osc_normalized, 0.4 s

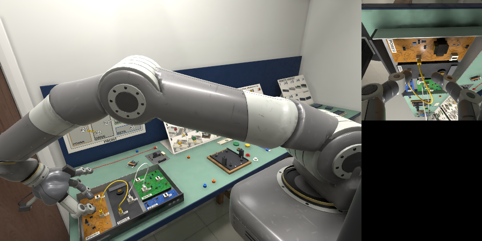R 478 470 924, 8 -51 -86, 100 0 9, 36, tips 0 -31 176, 30 124 157, 0 29 178, -30 124 157. Base. Camera -79 402 1380, 82 -44 -37, -49 -87 -5

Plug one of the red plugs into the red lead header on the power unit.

[0.005, 0.014, 0.031, 0.000, 0.000, 0.000, 0.44, 0.000, 0.000, 0.000, 0.000, 0.000, 0.000, 0.000, 0.000, 0.000, 0.000, 0.000, 0.000, 0.000, 0.000, 0.000]
